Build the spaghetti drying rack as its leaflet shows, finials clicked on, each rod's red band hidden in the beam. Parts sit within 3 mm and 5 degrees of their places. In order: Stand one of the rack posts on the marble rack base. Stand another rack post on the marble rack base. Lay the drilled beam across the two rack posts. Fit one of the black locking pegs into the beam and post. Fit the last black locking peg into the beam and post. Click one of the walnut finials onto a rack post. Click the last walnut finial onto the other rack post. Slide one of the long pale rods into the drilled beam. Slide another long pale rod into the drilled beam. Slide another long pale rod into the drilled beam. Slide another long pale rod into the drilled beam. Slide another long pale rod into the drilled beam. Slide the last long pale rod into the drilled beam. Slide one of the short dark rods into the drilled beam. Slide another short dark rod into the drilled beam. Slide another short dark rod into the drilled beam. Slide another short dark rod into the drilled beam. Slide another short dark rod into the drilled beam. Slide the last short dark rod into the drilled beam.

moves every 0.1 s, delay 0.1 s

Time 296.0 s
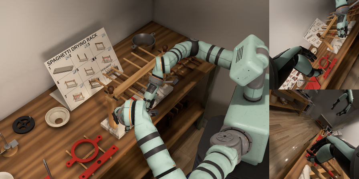C546 R515751466496599490441489420018t512524605i518554605m503554606e571728547 L489715414500600500557500418035t512484605i518437605m504437605e538700339

hold
R501499500
hold
hold
R502499501
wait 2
Rt501505500i500498500m500497500
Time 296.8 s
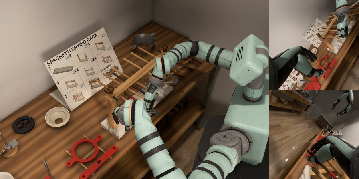C546 R515751466496599489441489420018t512524605i518554605m503554606e571728547 L489715414500600500557500418035t512484605i518437605m504437605e538700339

hold
Rt501506499i500498500
Rt501506499i500498500m500497500
Rt501506499i500498500
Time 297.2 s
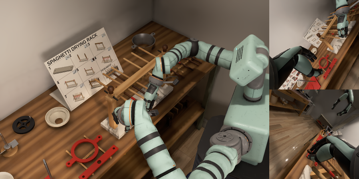C546 R515751466496599489441489420009t513530604i518552605m504551606e571728547 L489715414500600500557500418035t512484605i518437605m504437605e538700339

Rt501506499i500498500m500497500
Rt500507499i501497500
Rt500508498
Rt499508498m499497500
Rt499509497
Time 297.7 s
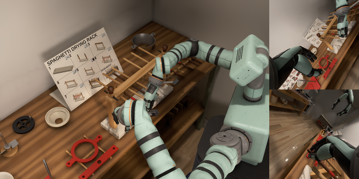C546 R515751466496599489441489420006t513533605i519552606m503551607e571728547 L489715414500600500557500418035t512484605i518437605m504437605e538700339

Ri500497500m500496499
hold
hold
R502496501498499498500
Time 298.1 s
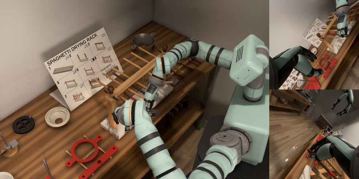C546 R515751466496599489441489420006t513534605i519553607m503551607e571728547 L489715414500600500557500418035t512484605i518437605m504437605e538700339

R501493503497499497500
R495495507
R489497512
R484498516
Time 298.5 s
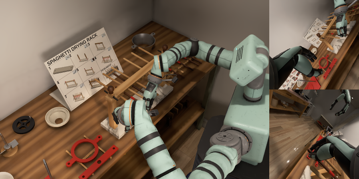C546 R513750468499599487442489419006t513534605i519553607m503551607e571728547 L489715414500600500557500418035t512484605i518437605m504437605e538700339

R482499518
R482499518
R482499517
R486498513
